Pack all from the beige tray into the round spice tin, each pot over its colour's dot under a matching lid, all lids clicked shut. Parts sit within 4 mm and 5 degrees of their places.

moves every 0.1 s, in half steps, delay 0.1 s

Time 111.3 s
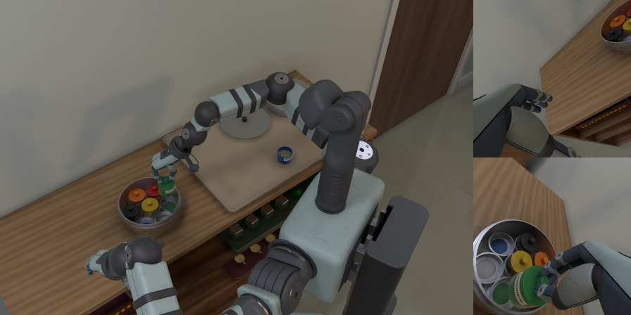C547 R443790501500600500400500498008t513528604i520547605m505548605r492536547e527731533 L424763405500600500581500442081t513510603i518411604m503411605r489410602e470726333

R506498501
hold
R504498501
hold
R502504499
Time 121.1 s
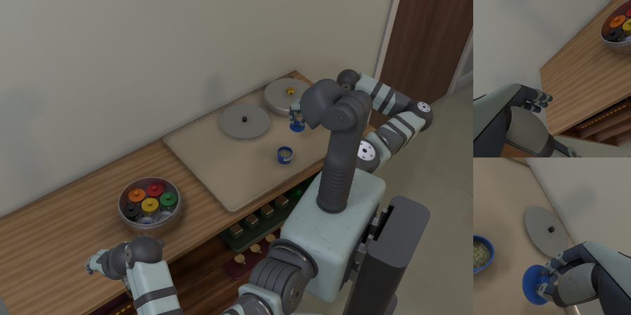C547 R548799568500600501419500559007t513529604i520549606m505549605r492535548e627753527 L424763405500600500581500442081t513510603i518411604m503411605r489410602e470725333

R466498438500466500500
R468500439500466500500
R471500443498470500500
R476500453498476501500
R486498472500486502500
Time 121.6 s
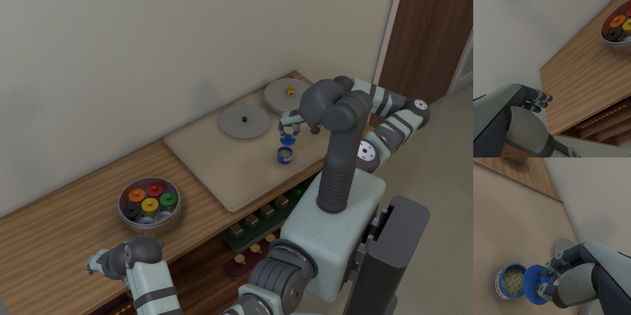C547 R539799553501600500405500532007t513529604i520549606m505549605r492535547e626753529 L424763405500600500581500442081t513510603i518411604m503411605r489410602e470725333

R497498489500494500500
hold
hold
R502516500
R500532498
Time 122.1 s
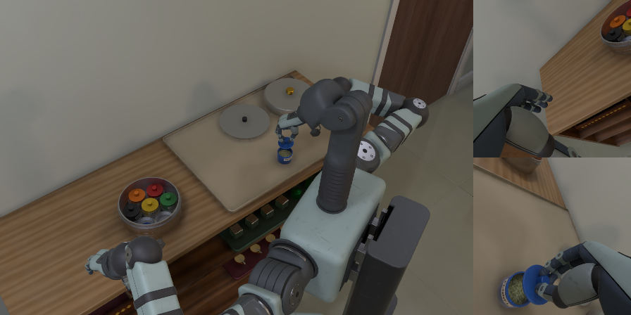C547 R537799551500600500404500528007t513529604i520549606m505549605r492535547e625752530 L424763405500600500581500442081t513510603i518411604m503411605r489410602e470725333

R502540499
R502536499
R502528499
R500520498
R500520498
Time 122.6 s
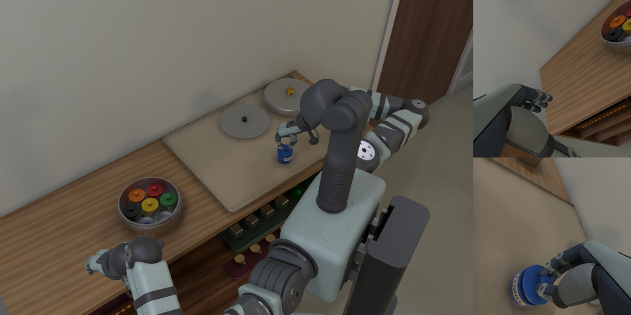C547 R537809551501600500404501528007t513529604i520549606m505549605r492535547e626753529 L424763405500600500581500442081t513510603i518411604m503411605r489410602e470725333

R500520498
R502518499
R504516499
R504516499498500500500
hold
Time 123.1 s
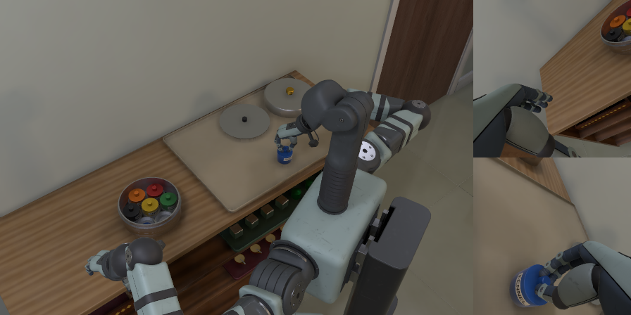C547 R537810551499600501404499528007t513528604i520548605m505548604r492535547e626753529 L424763405500600500581500442081t513510603i518411604m503411605r489410602e470725333

hold
R502502499
R502484499
R502460499
R499436496500498500500
